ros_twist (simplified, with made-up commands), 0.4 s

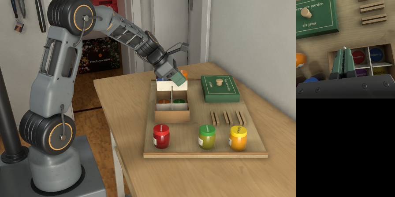R 546 183 121, 60 -24 -76, -38 -92 -1, 2. Camera 77 -798 613, 29 84 -46, 94 -35 -4

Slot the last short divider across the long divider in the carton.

twist: {linear: {x: -0.004, y: 0.003, z: -0.012}, angular: {x: -0.01, y: 0.02, z: -0.01}}
gripper: {position: 0.000}
